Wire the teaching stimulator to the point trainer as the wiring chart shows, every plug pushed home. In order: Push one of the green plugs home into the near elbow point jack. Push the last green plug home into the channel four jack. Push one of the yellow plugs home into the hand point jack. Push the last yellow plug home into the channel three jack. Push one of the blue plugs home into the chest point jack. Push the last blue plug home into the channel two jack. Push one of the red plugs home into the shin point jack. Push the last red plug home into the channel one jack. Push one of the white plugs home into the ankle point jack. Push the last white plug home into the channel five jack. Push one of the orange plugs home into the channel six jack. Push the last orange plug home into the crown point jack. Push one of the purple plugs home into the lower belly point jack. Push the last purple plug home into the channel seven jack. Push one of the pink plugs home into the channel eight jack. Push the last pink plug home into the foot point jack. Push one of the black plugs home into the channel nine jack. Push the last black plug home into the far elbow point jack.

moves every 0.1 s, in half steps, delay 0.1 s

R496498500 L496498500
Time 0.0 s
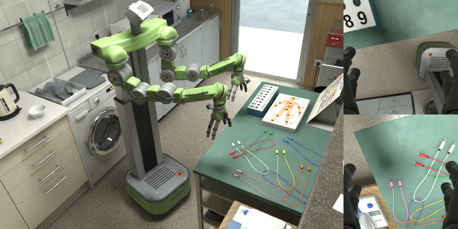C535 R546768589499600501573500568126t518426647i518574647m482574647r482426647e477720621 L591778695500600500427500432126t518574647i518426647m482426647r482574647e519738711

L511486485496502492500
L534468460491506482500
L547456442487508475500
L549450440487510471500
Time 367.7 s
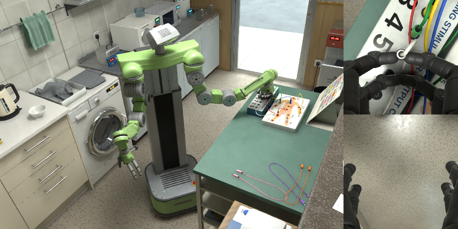C535 R411821577503600504570500428126t518426647i518574647m482574647r482426647e423781648 L647807723503592539600499493006t519511630i518489631m482495631r482505631e575782693

L500504502496500502500t499493495i500512492m500509492r500490491
L500494504488500501500t500502499i500500498m500494498r500505498
L498482506480500501500t500505500i500495499m500489499r500511499
L498472508476500501500t500505501i500494500m500490501
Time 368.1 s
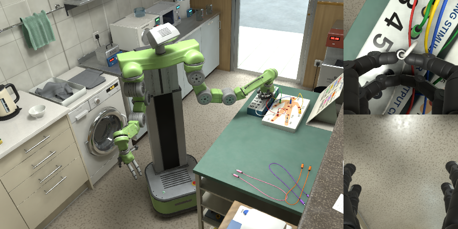C535 R412821577503600504570500428126t518426647i518574647m482574647r482426647e423781648 L647807723502594534600500493007t518512630i518489630m482493629r482507630e576778695

L498470508476500501500t500504501i500494500
L498480506484500501500t500501500i500497500
Li500499500
L498498502i500501500
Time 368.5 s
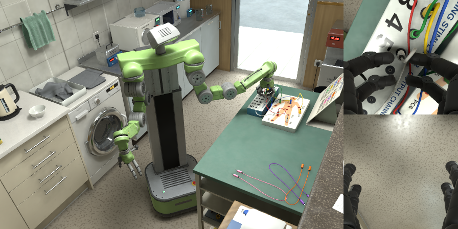C535 R412821577503600503570500428126t518426647i518574647m482574647r482426647e423781648 L647802724501598521600500493017t518516630i518483630m482485631r482516630e577772699

Lt500496500i500502500m500503500r500497500
Lt500495500i500505500m500505500r500495500
Lt500495500m500505500
Lt500497500i500505500r500496500
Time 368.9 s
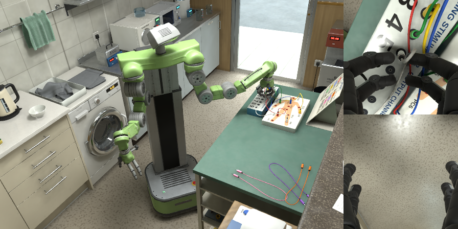C535 R412821577503600504570500428126t518426647i518574647m482574647r482426647e423781648 L647802724501598521600500493010t518512630i518486630m482488631r482513631e576771699

L498498500t500499499i500503498m500503498r500497498
Lt500495497i500509495m500509495r500491495
L498500500t500501500i500501500m500502500r500499500
L498512500t500497499i500505498m500506498r500495498
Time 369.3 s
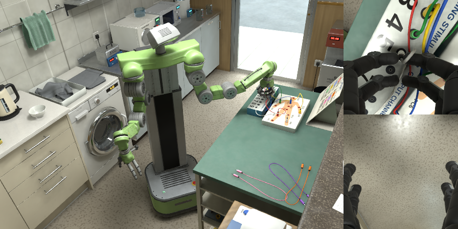C535 R412821577503600504570500428126t518426647i518574647m482574647r482426647e423781648 L647802724501598521600500493002t518509629i518491628m482493628r482507628e576772699

L496524500i500505498r500495498
L496530502i500505498m500504498r500496498
L494538502i500505499r500497499
L496534502
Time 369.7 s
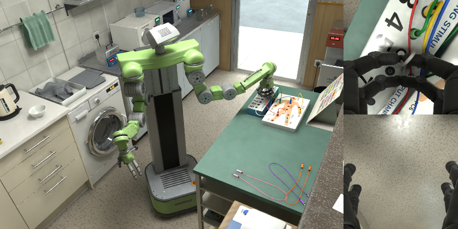C535 R411821577503600504570500428126t518426647i518574647m482574647r482426647e423781648 L647805723502598521600499493003t518510628i518490628m482494629r482506629e576775698

hold
Lt500496500i500507498m500505497r500495497
Lt500495500i500508498m500506496r500493496
L496526500
L496516500t500498501i500505500m500502498r500498498
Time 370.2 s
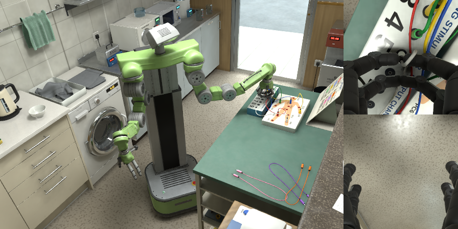C535 R411821577503600504570500428126t518426647i518574647m482574647r482426647e423781648 L647805723503598522600499493004t518510627i518491627m482494629r482506629e576775698

L496504500t500503503i500498502m500495501r500505501
L498494502498500502500t500506503i500493503m500490502r500510502
Re500502500 L498482502t500504503i500494503m500493502r500507502e498478502
L498474500t500509503i500490502m500490501r500510501
